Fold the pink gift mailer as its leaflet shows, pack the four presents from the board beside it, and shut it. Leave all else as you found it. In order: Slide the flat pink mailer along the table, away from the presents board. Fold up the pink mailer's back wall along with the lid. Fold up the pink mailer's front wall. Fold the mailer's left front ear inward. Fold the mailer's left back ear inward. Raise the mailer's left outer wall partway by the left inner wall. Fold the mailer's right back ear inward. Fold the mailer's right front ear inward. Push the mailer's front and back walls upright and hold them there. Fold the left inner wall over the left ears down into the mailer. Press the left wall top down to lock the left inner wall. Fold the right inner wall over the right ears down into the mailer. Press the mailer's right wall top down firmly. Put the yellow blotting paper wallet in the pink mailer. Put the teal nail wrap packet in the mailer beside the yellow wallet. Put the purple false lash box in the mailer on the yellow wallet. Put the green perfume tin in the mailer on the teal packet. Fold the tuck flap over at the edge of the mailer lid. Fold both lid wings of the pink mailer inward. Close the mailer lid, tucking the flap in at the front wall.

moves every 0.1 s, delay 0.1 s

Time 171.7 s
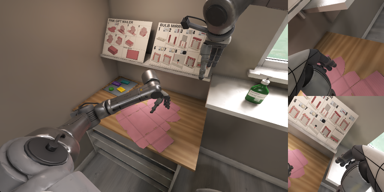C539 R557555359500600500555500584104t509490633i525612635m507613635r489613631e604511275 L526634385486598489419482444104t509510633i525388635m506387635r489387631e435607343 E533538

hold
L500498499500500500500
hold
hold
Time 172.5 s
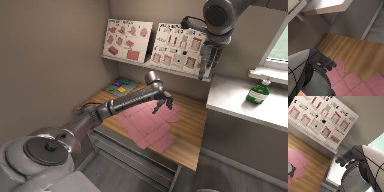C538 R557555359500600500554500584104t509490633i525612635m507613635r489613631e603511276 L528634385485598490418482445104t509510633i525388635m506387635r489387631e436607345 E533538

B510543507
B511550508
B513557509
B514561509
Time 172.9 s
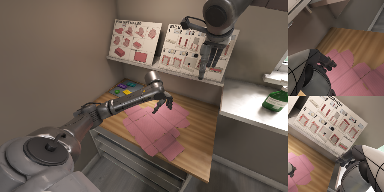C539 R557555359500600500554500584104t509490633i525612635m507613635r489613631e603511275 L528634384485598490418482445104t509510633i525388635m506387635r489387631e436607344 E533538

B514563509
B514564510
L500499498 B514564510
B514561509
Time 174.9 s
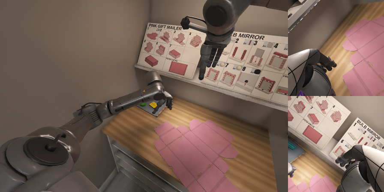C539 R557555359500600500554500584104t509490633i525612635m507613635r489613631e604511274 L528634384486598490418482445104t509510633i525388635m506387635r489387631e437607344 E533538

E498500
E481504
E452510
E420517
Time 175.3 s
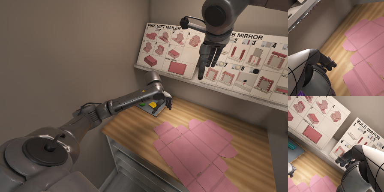C539 R555555360500600500553500585104t509490633i525612635m507613635r489613631e603511276 L526634385486598490419482444104t509510633i525388635m506387635r489387631e435607343 E532538

E401521
E401522
E422517
hold
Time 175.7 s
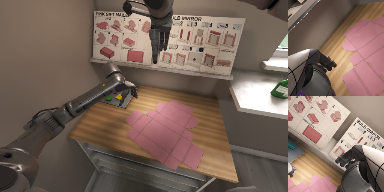C543 R505553371500600500520500598104t509490633i525612635m507613635r489613631e579509310 L469633384490598485444482419104t509510633i525388635m506387635r489387631e398605313 E512543

hold
hold
hold
hold
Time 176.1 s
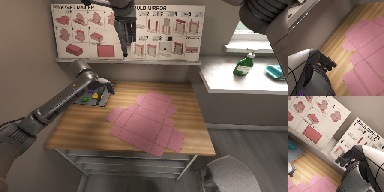C545 R482553371500600500504500600104t509490633i525612635m507613635r489613631e565508322 L444632378493598484458482411104t509510633i525388635m506387635r489387631e386604296 E502545

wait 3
R499501497499500502500
R494503494498501506500
R489507491496501511500e503507503
R484509487494502515500e507507502
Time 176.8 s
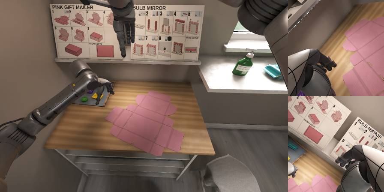C545 R480553370497600498504502600104t509490633i525612635m507613635r489613631e565509323 L444632378493598484458483411104t509510633i525388635m506387635r489387631e386604296 E502545

R479510483491504520500e507510503
R475509478488505524500e509515505
R472508473484507529500e513517505
R469504469480510533500e514520505
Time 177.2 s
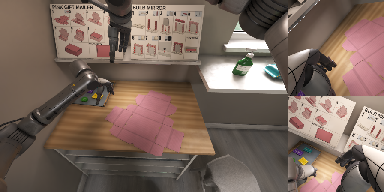C545 R470558363470595487507516599104t509490633i525612635m507613635r489613631e568513324 L444632378493598484458483411104t509510633i525388635m506387635r489387631e386604296 E502545

R469498466474513535500e515523505
R470490465468515537500e517525505
R474483466462519539500e520526504
R479476470456522540500e522528503
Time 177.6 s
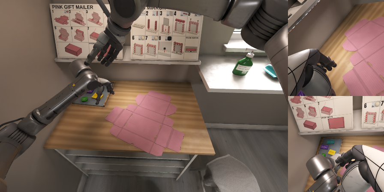C545 R454556349427560469507553585104t509490633i525612635m507613635r489613631e575520325 L444632378493598484458483411104t509510633i525388635m506387635r489387631e386604296 E502545

R486470477449523540500e523531502
R495466488442525539500e524533501
R505466500436526537500e524536500
R515470512432526537500e524537498
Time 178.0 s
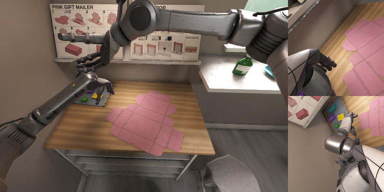C545 R446542340402490482485594529104t509490633i525612635m507613635r489613631e583529326 L444632378493598484458482411104t509510633i525388635m506387635r489387631e386604296 E502545

R524479523428526536500
R532492533425526535500
R539508539423526535500
R545525540423527535500e524539491
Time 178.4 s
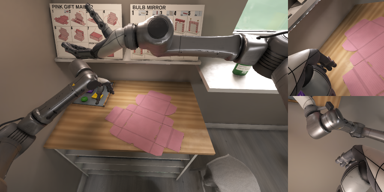C545 R455531352424460551436562455104t509490633i525612635m506613635r489613631e593541324 L444631378493598484458483411104t509510633i525388635m506387635r489387631e386604296 E502545

R550541538424528535500e523538489
R553554532427530535500e521535488
R555567523430533533500e520533487
R556575512435535531500e521530485
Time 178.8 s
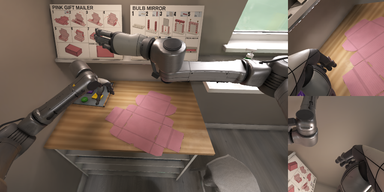C545 R476550370463518591410470470104t509490633i525612635m506613635r489613631e603556320 L444632378493598484458483411104t509510633i525388635m506387635r489387631e386605296 E502545

R556579500440537528500e518526485
R556579489445539524500e519523484
R554577479450540520500e516521485
R553572470456540515500e515518485
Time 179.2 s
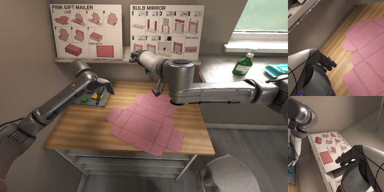C545 R500584371483579559437446556104t509490633i525612635m506613635r489613631e612567313 L444632378493598484458482411104t509510633i525388635m506387635r489387631e386604296 E502545

R550565464462539510500e514516486
R548557460467537505500e512514487
R544548459473534502500e509511489
R540540460477530499500e508509490
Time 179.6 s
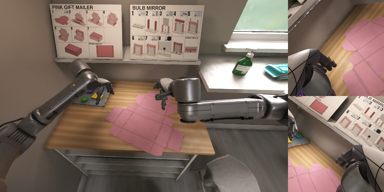C545 R521613356487598514489484598104t509490633i525612635m506613635r489613631e618574306 L444632378493598484458482411104t509510633i525388635m506387635r489387631e386604296 E502545

R536532463481526497500e506508491
R531525466485522495500e505507493
R525518471489518495500e503505495
R520512478492514495500e502504497
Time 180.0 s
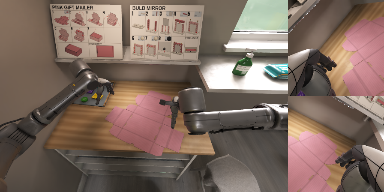C545 R536628339489599492528511595104t509490633i525612635m506613635r489613631e622578301 L444632378493598484458482411104t509510633i525388635m506387635r489387631e386604296 E502545

R514508484494509496500e501502498
R507504491497505498500
R503501496
hold
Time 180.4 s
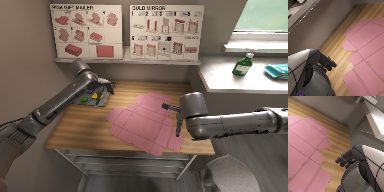C545 R543632332492598485542517589104t509490633i525612635m506613635r489613631e623580300 L444632378493598484458482411104t509510633i525388635m506387635r489387631e386604296 E502545

hold
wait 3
R500498498
hold
hold
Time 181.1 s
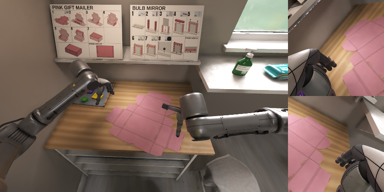C545 R543632332492598484543517589104t509490633i525612635m506613635r489613631e623580300 L444632378493598484458482411104t509510633i525388635m506387635r489387631e386605296 E502545

hold
Re498511497
Re495526492
Re492539487
R499500499e488543485
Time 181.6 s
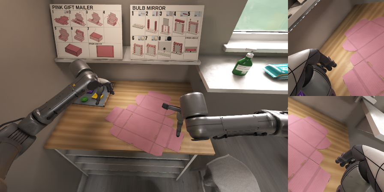C545 R543631332492598484543517589104t509490633i525612635m506613635r489613631e623584298 L444632378493598484458482411104t509510633i525388635m506387635r489387631e386604296 E502545

Re485543485
R500500499e487534487
Re492518493
hold
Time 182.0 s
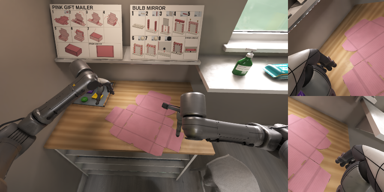C545 R543631332492598484543518589104t509490633i525612635m506613635r489613631e618601292 L444632378493598484458482411104t509510633i525388635m506387635r489387631e386604296 E502545

hold
hold
hold
R506522510t500503501i500497501m500496500r500497500e510489499 L507521511t500497501i500503501m500503500r500504500
R511544521t501507501i500493501m500493500r500493500e513492494 L514543522t501493501i500507501m500507500r500507500
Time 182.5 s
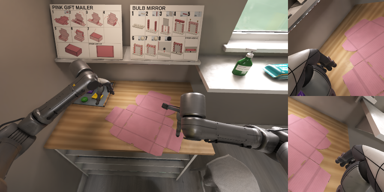C545 R543632332492598484543517589104t509490633i525612635m506613635r489613631e617602291 L444632378493598484458482411104t509510633i525388635m506387635r489387631e386604296 E502545

R515555528t502510500i500490500m500490500r500490500e508503489 L518555528t502490500i500510500m500510500r500510500
R515556527t502511500i500490500m500490500r500489500e502511488 L518555529t502489500i500510500m500511500r500510500
R513554525t502509499i500491499m500489500r500489500e497515489 L516553526t502491499i500509499m500511500r500511500
R511552521501500500500t501509500i500491500m500489500r500489500e493520488 L514551522t501491500i500509500m500511500r500511500
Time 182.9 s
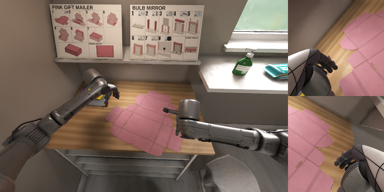C545 R547652342493598484543518589085t510500634i525602636m506603635r489603631e620602288 L450652388493598483458481411086t510500634i525398636m506397635r489397631e397610300 E502545

R508549514t502510500i500490500m500489500r500490500 L509547515t502491500i500510500m500510500r500510500
R505544506t501505500i500495500m500495500r500495500 L505543507t501495500i500505500m500505500r500505500
R502533501t501504500i500496500m500496500r500497500 L502532502t501496500i500504500m500504500r500503500
R500520499t500508500i500496500m500497500 L501520500t500496500i500502500
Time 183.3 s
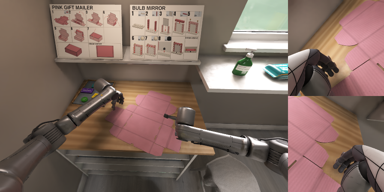C545 R551673349493598483542518589063t512511634i525591636m506590635r489591631e617610284 L454673396493598483458481411064t512489634i525409636m506410635r489409631e408614303 E502545

R499509499t500501500i500499500m500499500 L500509499t501487499i500508499m500505499
R500503499t500506500i500496500m500498500r500499500 Lt500499500i500501500m500501500r500501500
Rt500497500i501500500m500501500 Lm500499500
L500501499
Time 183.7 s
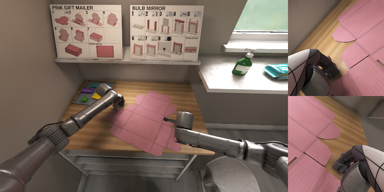C545 R551678350493599485543517589057t513515634i524588635m506588635r489590631e616612283 L454678396493598484458483411051t513481633i525414635m506413635r489410631e410616303 E502545

R499502498m500501500 Li500496500
Ri500501500e491517490
Re481534476 Li501495500
Re473542469 Li501494501
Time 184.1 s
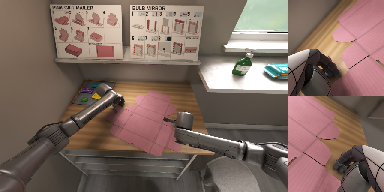C545 R551678350493599485543516589059t512513634i525588635m506588635r489589631e615615281 L454678396493599485458483411057t513486634i524414635m506412635r489411631e410616303 E502545

Re467541469 Lm500498501
Re462539470 Li500494501
R499502499e457535472
Re453532474 Li500493500
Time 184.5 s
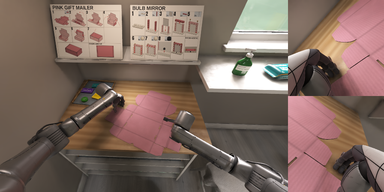C545 R551678350492599485543517589059t512513634i525589635m506589635r489589631e603631268 L454678396493599485458483411058t513486634i525413636m506411635r489411631e410616303 E502545

Re449528476
Re445524478
R500502499i501501501e443519481 Lm501499500
R500502498e457512488
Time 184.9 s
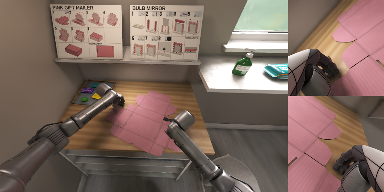C545 R551678350492599485543517589059t512513634i525588635m506588635r489589631e583643258 L454678397493599485458483411059t513486634i525412636m506411635r489411631e410616303 E502545

Re479504495
Li500494500
hold
hold
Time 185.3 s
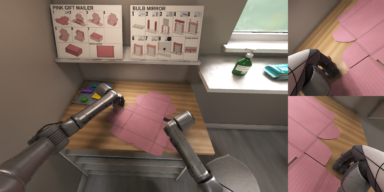C545 R551678350493599485543516589059t512513634i525588636m506589635r489589631e572646254 L454678397493599485458483411059t513486634i525412636m507411635r489411631e410616303 E502545

R500502497 L500501498
R500501495i500501500e508499501 L500500495m499500500
R499501494e512498502 L498500491i501494500
R499501494i500499499e511498502 L496500486i501496500
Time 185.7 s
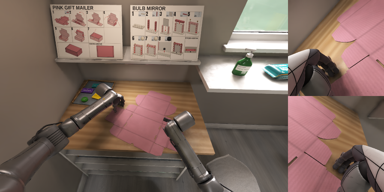C545 R551678350493599485543516589060t512513634i526590636m506589635r489589631e573646254 L454678396493599485458483411060t513486634i524410635m507411635r489411631e409616302 E502545

R499501494e509498502 L496500474500497501500i501500500
R498501493i499497499e509498502 L496501464499493501500i500503500
R498500493i499497500 L496501458499491500500i500504500
R498500494499499500500 L497501458499491500500i500504500m501501500
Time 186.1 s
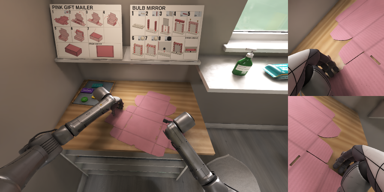C545 R550678347493599485543516589060t512513634i526590635m506589635r489589631e577645253 L453677386493599485462484409062t513487634i525406635m506411635r489411631e404621294 E502545

R502500493499495500500 L498500458499491500500i500504500
R506500492499490501500 L498500458499491500500
R508500491500488501500 L498500458499490500500
R508500490500488500500 L498500458499490501500
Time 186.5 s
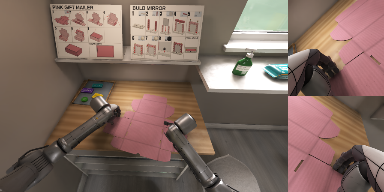C545 R551678345494598484536517592059t512513634i525588635m506589635r489589631e581645251 L452678370496599484474484405060t513487634i525410635m507411635r489411631e399628280 E502545

R508500490500488500500 L498500458499491501500
R508500491500488500500i500501501 L498501460499491500500
R508500491500488501500 L498501466499493500500
R508500491499489500500 L498500473499494500500i500501500
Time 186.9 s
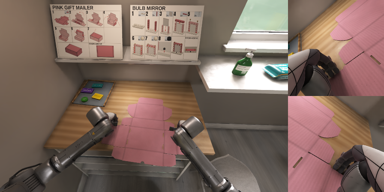C545 R554678341497599483519517597060t512513634i525589635m506589635r489589631e588644248 L451678353498599484488484402060t513487634i525411635m507411635r489411631e396633266 E502545

R507501493499490500500i500499500 L498500478499495500500m499500500e497503486
R505501494499492500500i500498500 L499501481499496500500i499501500
L499501488
R501500498i499497500 L500498495499499500500m500500501
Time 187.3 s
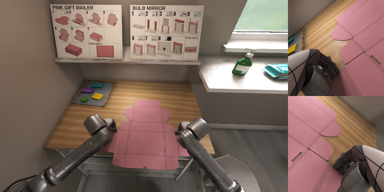C545 R557677339500599483504517598060t512513634i525590636m506589635r489589631e595642245 L450677344499599484495484401059t513487634i525411635m506411635r489411631e395635258 E502545

R501492503 L500488502i500501500
R502483507500499500500 L504478504
R505478509503493502500 L518478493501500500500
R510479508505486504500i500501500 L535486477503500500500
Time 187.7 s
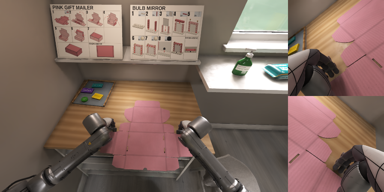C545 R558674340500598483503517598059t512513634i524588636m506589635r489589631e596641247 L450673344500599483496483402059t513487634i524412635m506411636r489411631e395635259 E502545

R515487507507480505500 L546495465504500500500i500499500
R517496508509477506500 L550501461504500500500
R517502509509476506500 L551505461504500500500e530515483
R517503510509476506500 L551507461504500500500
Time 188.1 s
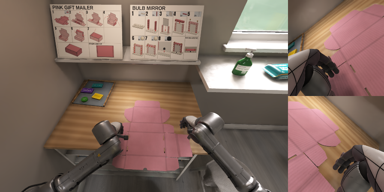C545 R562669344497600492476508597059t512513634i524589636m506589635r489589631e607636247 L467670332500599489496489401059t513487634i525411635m506411636r489411631e404641254 E502545

R517502510509476507500 L550507462504500500500
R517502510509476507500 L550506461504500500500
R518501509509476507500 L550505461504500499500e533510482
R518502509509476506500 L550506461504501499500e532508483
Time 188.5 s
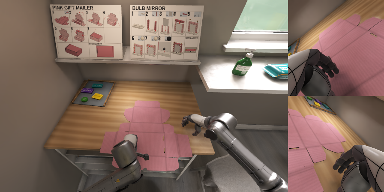C545 R569670349490599502444493583059t512513634i524589636m506589635r489589631e621625247 L488673316499600495497495400059t513487634i525411635m506411636r489411631e418647245 E502545

R518502510509476506500 L549506462504501499500e533506482
R518502511509476506500 L549506461504500499500e535504482
R518501511509476507500 L549506461504500499500e536503483
R516500510508477506500 L546506464504500500500e534501484
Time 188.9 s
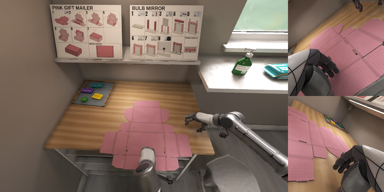C545 R576672353480598509420478556059t512513634i524589636m506589635r489589631e631613254 L510675301500600502496502400059t513487634i525411635m506411636r489411631e432649238 E502545

R509499506505485504500 L529503477
hold
R498499500
L498500500500501499500
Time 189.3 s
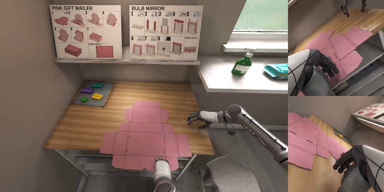C545 R580672356471595511412469536059t512513634i524589636m506589635r489589631e629612261 L522677291499600506497506400059t513487634i525411635m506411636r489411631e441650233 E502545

hold
hold
L499499499
Lt499507501i501491499m500496499r500499500
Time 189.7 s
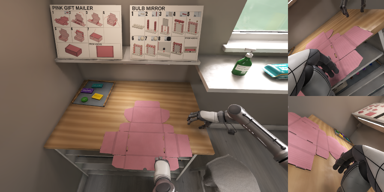C545 R580672357472595511412470536059t512513634i524589636m506589635r489589631e630612261 L523677291500600506496506400059t513487634i525411635m506411636r489411631e441650233 E502545

Lt496524499i501474494m500483497r500490499
Lt494538492i500457484m500465490r500475495
Lt495540484i499459480m500458483r500457484
Lt497530482i499475485m500465481r500459480
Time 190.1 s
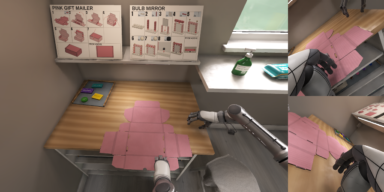C545 R580672357472595511412470536059t512513634i524589636m506589635r489589631e630612261 L522677291500600505496505400102t509509633i525386630m506394633r489400630e441650233 E502545

Li500487490r500474485
Lm500490492r500489492
Lt500504496r500495495
hold
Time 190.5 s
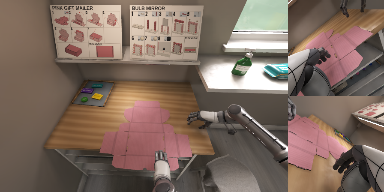C545 R580672356472595511412470536059t512513634i524589636m506589635r489589631e630612261 L522677291500600505496505400104t506538616i525359613m507360614r489360611e441650233 E502545

Rt502511501i501510499m500505501r500501500 Lr500498498
Rt506535500i502531493m500521502r499512500
Rt511562489i504553480m499548495r497535496
Rt516578469i503553472m499563480r494554483
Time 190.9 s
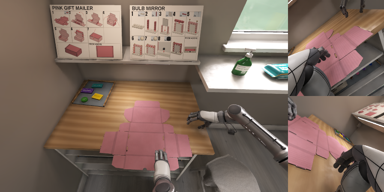C545 R580672356472595511412470536057t514524635i525600635m506596637r489592631e630612261 L522677291500600505496505400104t506539614i525358612m507357612r489357608e441650233 E502545

Rt513559468m498553474r494548479
Rt507531478r496527484
Rt502508493i501505494m499511489r498511491
Rt501505495m500503496r499507493
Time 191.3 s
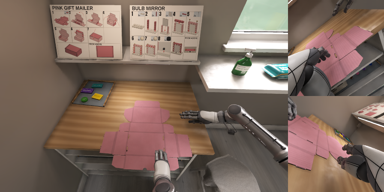C545 R580672357472595511412470536041t529600606i528652607m505662614r482649613e630612261 L522677291500600505496505400104t506539614i525358612m507357612r489357608e441650233 E502545

Rr499506494 B501500500
B507500500
B517500500
B522500500
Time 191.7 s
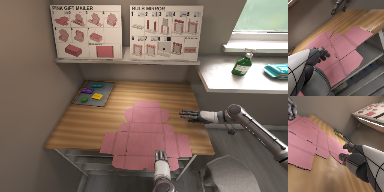C545 R580672357472595511412470536039t530604602i529655604m505665610r481656605e630612262 L522677291500600506496506400104t506539614i525358612m507357612r489357608e441650234 E502545

R499501503500500500500 B517500500
R499500500
hold
hold
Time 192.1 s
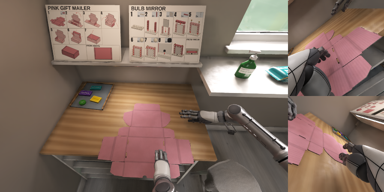C545 R580673355472595511412470536039t530605601i529655604m505665610r481657605e629612259 L522677290500600505496505400104t506539614i525358612m507357612r489357608e441649230 E502545

hold
hold
hold
hold
